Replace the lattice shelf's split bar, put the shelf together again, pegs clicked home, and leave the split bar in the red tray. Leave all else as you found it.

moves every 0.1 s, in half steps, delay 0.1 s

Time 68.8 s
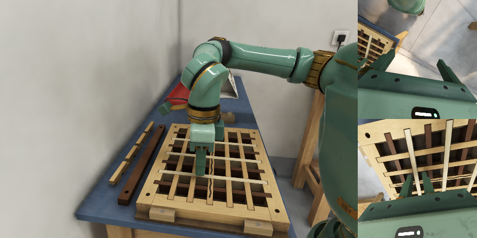C525 R513581354500600500515500599025e529525425 L565537292499600501517501401110e588510229

R505536497
R502522500
hold
hold
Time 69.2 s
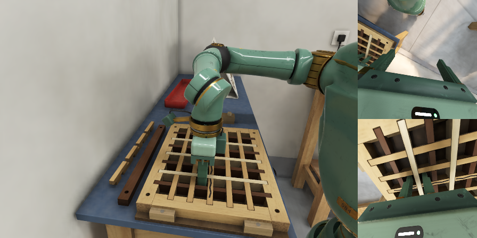C525 R514587353499600500517500598025e528529424 L565537292499600501517501401110e588510229

R500498502500500500475
hold
hold
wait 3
R502484500
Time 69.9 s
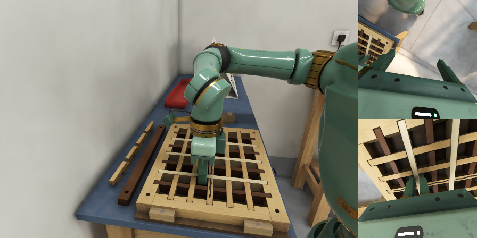C525 R513587353500600500517500598011e528528424 L565537292499600501517501401110e588510229

R502468500
R502460500
R501460506
R499460529
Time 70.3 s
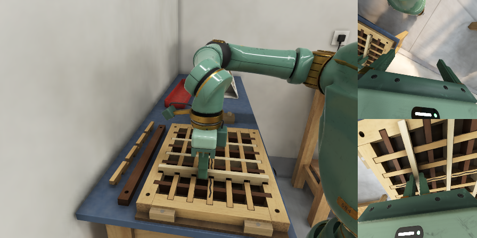C525 R514580353499600500517500598011e529524425 L565537292499600501517501401110e588510229

R497462556
R496472579
R495482594
R495490600
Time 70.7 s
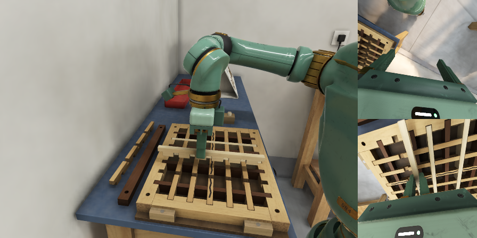C525 R513573367499600499517501598011e533521439 L565537292499600501517501401110e588510229

R495494602
R494494604
R494496604
R495500602
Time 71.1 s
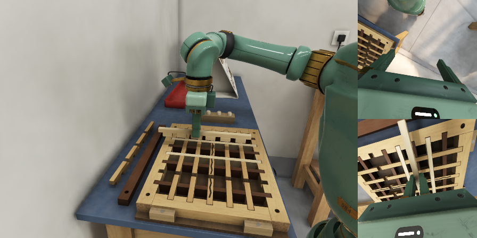C525 R511572389499600499517501598011e543521457 L565537292499600501517501401110e588510229

R495500602
R493500602
R493502602
R494506604
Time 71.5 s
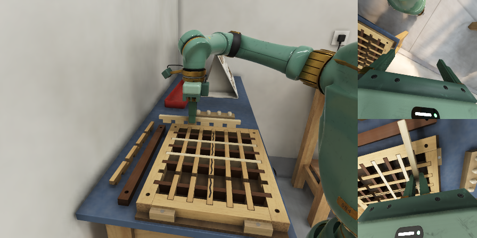C525 R510572411499600499517501598011e555523471 L565537292499600501517501401110e588510229

R493508602
R493512602
R494520598
R494532581
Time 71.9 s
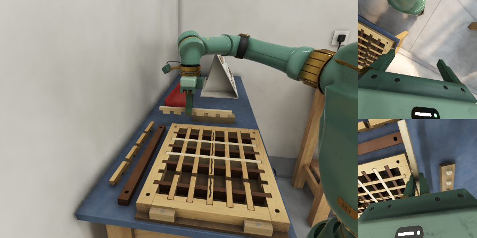C525 R508575432499600499517501598011e566527479 L565537292499600501517501401110e588510229

R498542560
R498540533
R498532511
R500528500
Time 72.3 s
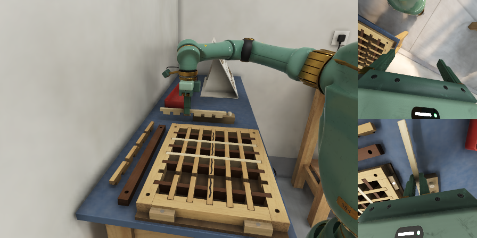C525 R508583443500600500517501598011e570530482 L565537292499600501517501401110e588510229

R502524500
R502518500
R502514500
R500508500
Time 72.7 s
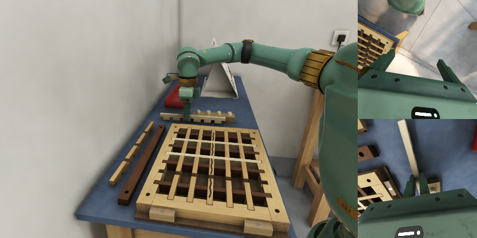C525 R508588443499600500517500598011e570531482 L565537292499600501517501401110e588510229

R500506500500500500513
hold
hold
hold
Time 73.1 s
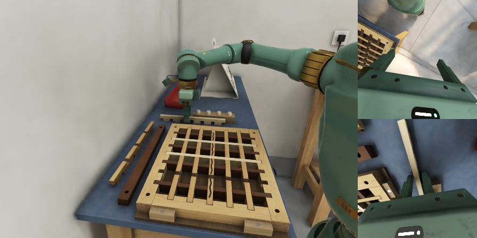C525 R508589443499600500517500598024e569531482 L565537292499600501517501401110e588510229

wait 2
R502482500
R503464495
R505452470e490478494
R509450440
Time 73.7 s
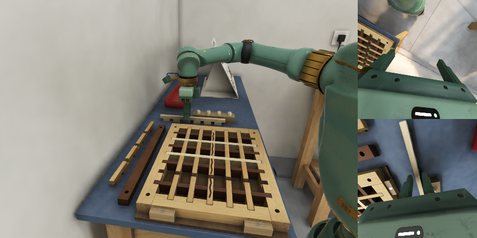C525 R508584442499600500518501598024e569529481 L565537292499600501517501401110e588510229

R512462419
R513480405
R514492400
R515496398498500500500
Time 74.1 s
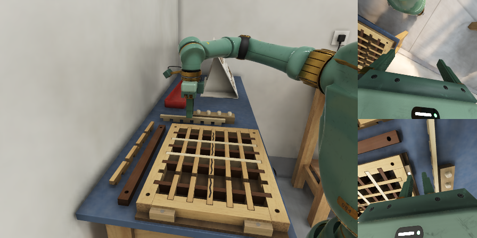C525 R510578424499600500517500598024e560525475 L565537292499600500517501401110e588510229

R517500397
R515502398e444490445
R513504398e445488441
R513504398
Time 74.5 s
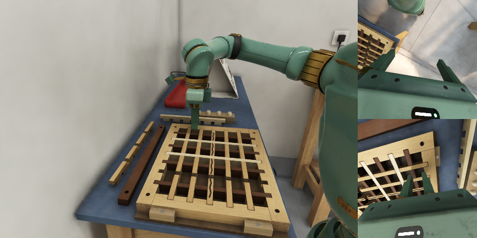C525 R513578402499600500517500598024e547523463 L565537292499600500517501401110e588510229

R515506398
R514510400
R511516413
R510522428
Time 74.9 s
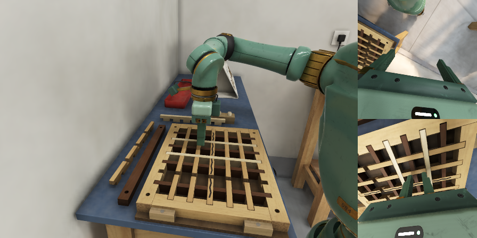C525 R516580380499600500517500598024e537524448 L565537292499600500517501401110e588510229

R507528459
R503532487
R500522500
hold
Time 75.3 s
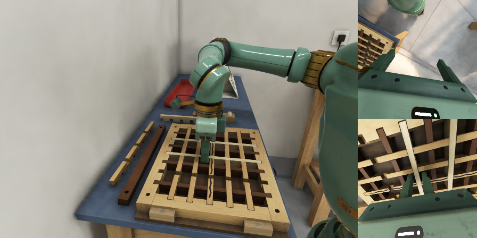C525 R517586373500600500518500598024e534527443 L565537292499600501517501401110e588510229

hold
R502498500500500500476
hold
R500500502
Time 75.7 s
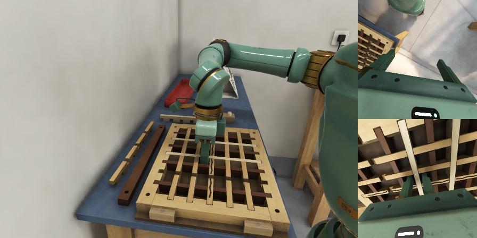C525 R517586373499600500518500598011e534527444 L565537292499600501517501401110e588510229

hold
hold
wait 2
R500484500
R500468500
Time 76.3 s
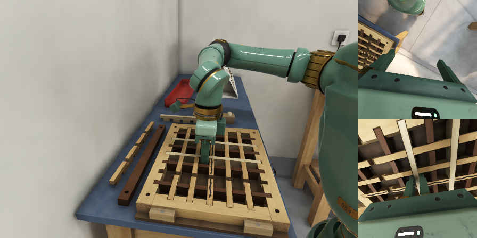C525 R517586373500600500518500598011e534527444 L565537292499600501517501401110e588510229

R500460500
R503458505
R506460527
R511464555
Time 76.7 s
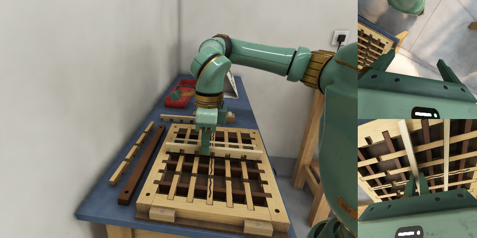C525 R517577375499600500518500598011e536522446 L565537292499600501517501401110e588510229

R515472581
R518480596
R519486600
R518488603
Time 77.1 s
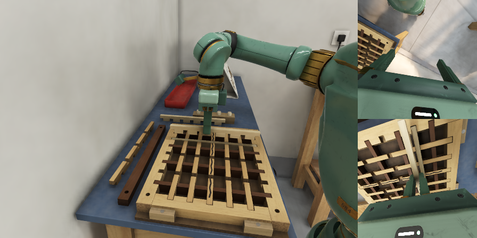C525 R521572394499600499517501598011e547521463 L565537292499600501517501401110e588510229

R518494603
R520500602
R519510598
R516522597
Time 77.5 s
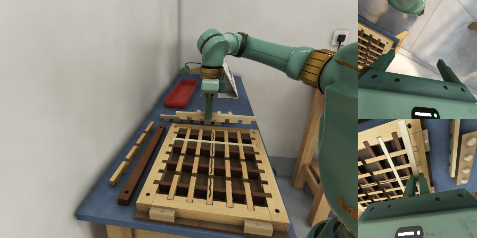C525 R525573416499600499517501598011e564525478 L565537292499600501517501401110e588510229

R516544585
R512562567
R507560539
R504546516
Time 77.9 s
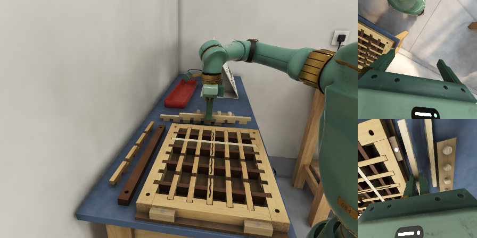C525 R527584430500600499517501598011e575531484 L565537292499600501517501401110e588510229

R503530503
R502518501
R500510500
R500508500500500500513
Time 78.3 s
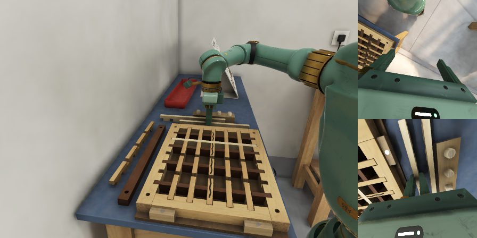C525 R527588430499600500517501598011e576532485 L565537292499600501517501401110e588510229

hold
hold
hold
hold
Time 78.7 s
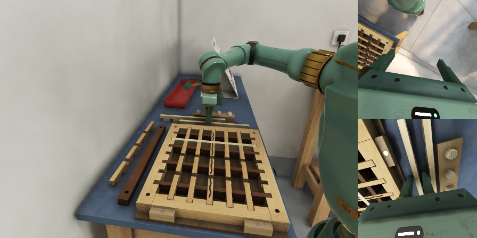C525 R527589430500600500517501598024e576532485 L565537292499600501517501401110e588510229

hold
hold
hold
R502472500
R501450494
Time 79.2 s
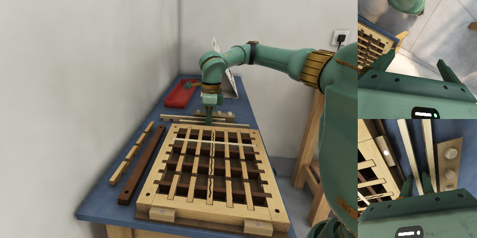C525 R527587430499600500518501598024e576532485 L565537292499600501517501401110e588510229

R496450466
R488464433e439470469
R483480411e424468456
R484492403e419472445
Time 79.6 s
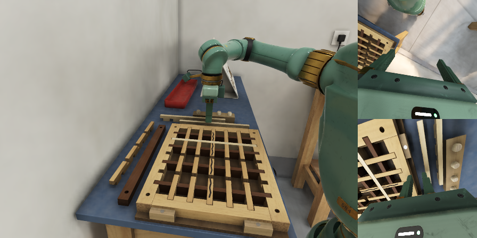C525 R525579418499600500517500598024e565527479 L565537292499600500517501401110e588510229

R485502399
R485506401
R486516413
R489524429
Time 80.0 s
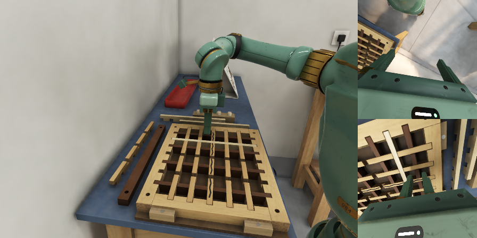C525 R521581398500600501517500598024e549524465 L565537292499600500517501401110e588510229

R495530460
R499532488
R500522500
hold
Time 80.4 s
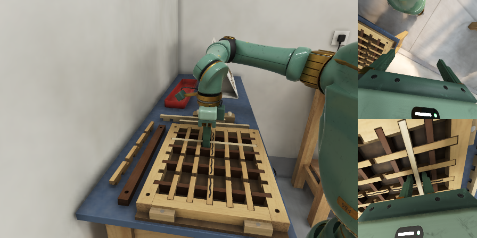C525 R520587393500600500518500598024e545527461 L565537292499600500517501401110e588510229

hold
R502500500498500500476
hold
hold
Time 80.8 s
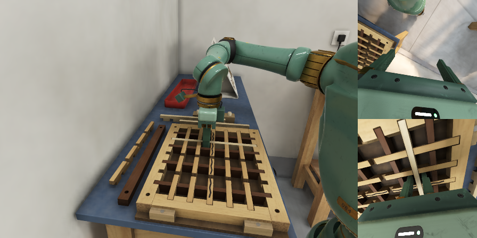C525 R520587393500600499518501598011e545527461 L565537292499600501517501401110e588510229

hold
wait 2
R500484500
R500468500
R500460500
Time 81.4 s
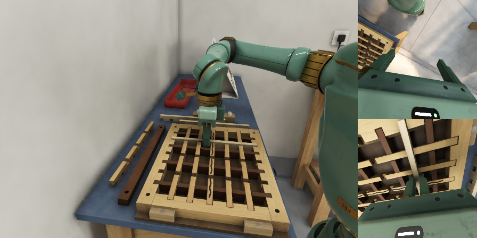C525 R520584393499600499517501598011e545526461 L565537292499600501517501401110e588510229

R501458506502498500500
R505456530502494500500
R507454558500490500500
R511462584500486500500
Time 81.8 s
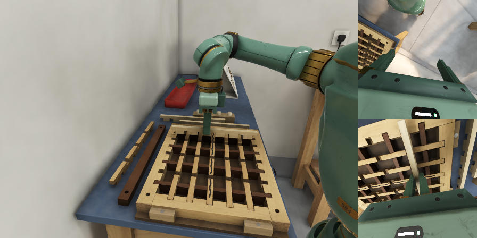C525 R521574399499600499513501599011e550522466 L565537292499600501517501401110e588510229

R513472600500484500500
R513482608502482500500
R513486610502482500500
R514488612502482500500
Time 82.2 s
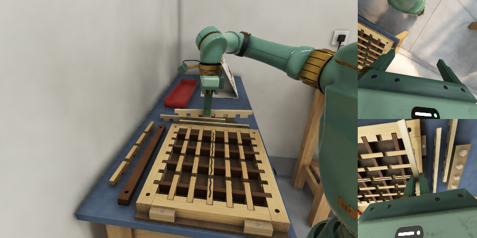C525 R524570421499600499500501600011e567524480 L565537292499600501517501401110e588510229

R513492610502482500500
R513498610502480500500
R513506610501480498500
R513518608503482497500
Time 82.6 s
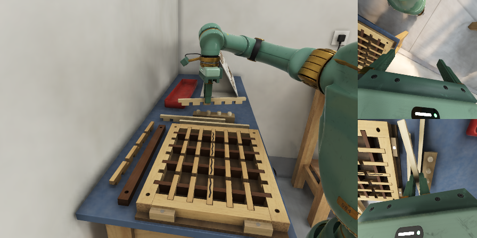C525 R526569444499600498486502599011e583531487 L565537292499600501517501401110e588510229

R512532604504484499500
R510554588502486500500e553538508
R508570570502488500500e545532506
R504568542e530522503
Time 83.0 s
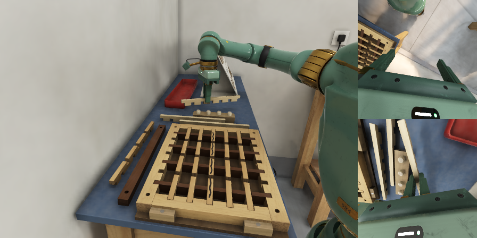C525 R528580463500600499475501597011e595539490 L565537292499600501517501401110e588510229

R504552518e515512501
R503534503500498502500
R500518500
R500510500500500500500
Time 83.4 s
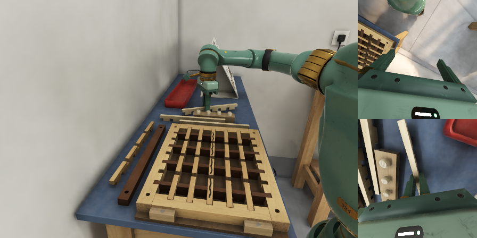C525 R528589465499600499473500596011e597541490 L565537292499600501517501401110e588510229

R500506500500502500513
hold
hold
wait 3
R502482501
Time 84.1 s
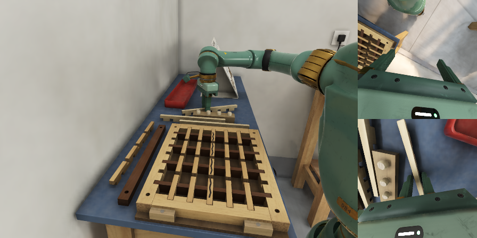C525 R528589465500600499474500597024e597541490 L565537292499600501517501401110e588510229

R501462498500498500500
R498442474500492500500
R496434448500484500500
R494446421500476500500
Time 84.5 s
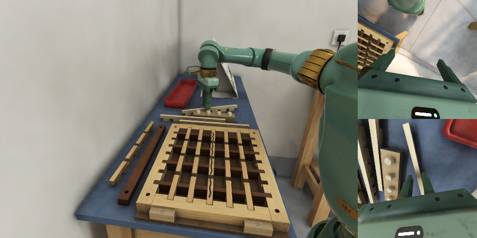C525 R528580462499600499470500596024e593538489 L565537292499600500517501401110e588510229

R492464403500470500500
R491478393500468500500
R493488389500468498500
R493494389498468499500e425456470
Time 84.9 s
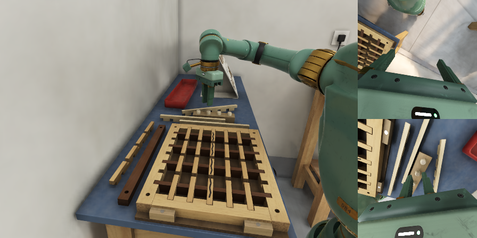C525 R526573441499600501450499587024e579530486 L565537292499600500517501401110e588510229

R492498389498466500500e423456462
R492500389498466500500e422460455
R491504391498466500500e420468447
R491506389496466501500e422472438
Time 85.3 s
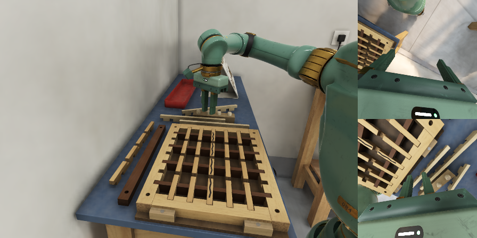C525 R525573417500600501430499572024e562521476 L565537292499600500517501401110e588510229

R492506389496468501500
R492506389498468500500
R491508389498468500500
R491510389498466500500
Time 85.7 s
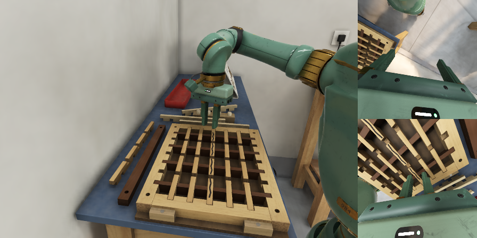C525 R523574394500600501415499553024e546517459 L565537292499600500517501401110e588510229

R491512389498466500500
R493514391498468500500
R491518393496468501500
R493528407496472501500
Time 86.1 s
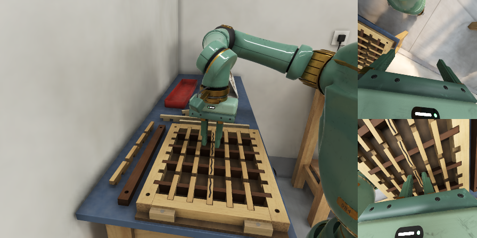C525 R521577370500600501405500530024e534517439 L565537292499600500517501401110e588510229

R493536426498478500500
R494538458499488502500
R499536486
R500524500
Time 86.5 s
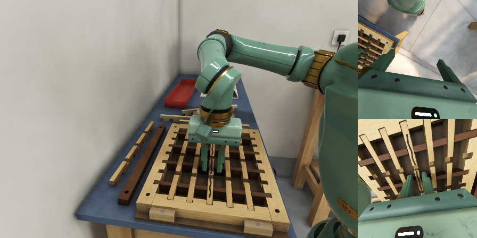C525 R519584357500600500402500517024e530521429 L565537292499600501517501401110e588510229

hold
hold
R502498500500500500476
hold
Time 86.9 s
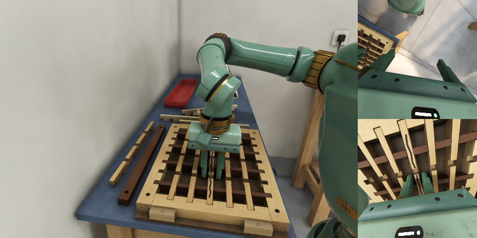C525 R519587358499600500402499517020e530522429 L565537292499600501517501401110e588510229

R502500500
hold
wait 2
R500484500
R500470500
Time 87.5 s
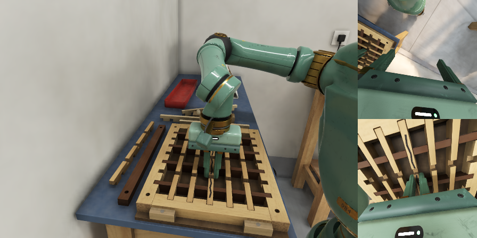C525 R519586357499600500402499517011e530521429 L565537292499600501517501401110e588510229

R502460501
R501458506
R497460530
R491462560
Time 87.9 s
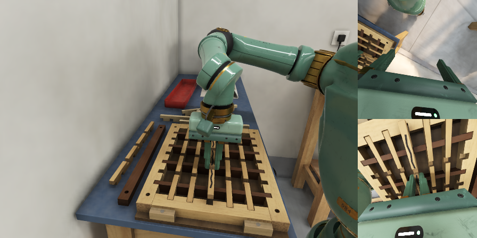C525 R519578359499600500401499517011e532516432 L565537292499600501517501401110e588510229

R489472587
R487482602
R486488606502502500500
R486492608
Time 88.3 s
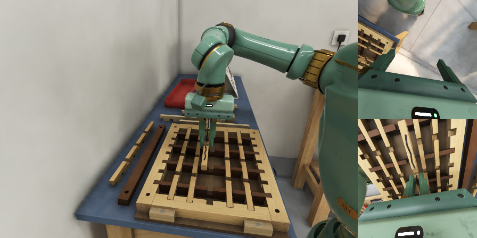C525 R517573377499600499402499517011e540515449 L565537292499600501517501401110e588510229

R487494610502502500500
R484496608
R484496608502502500500
R484498608
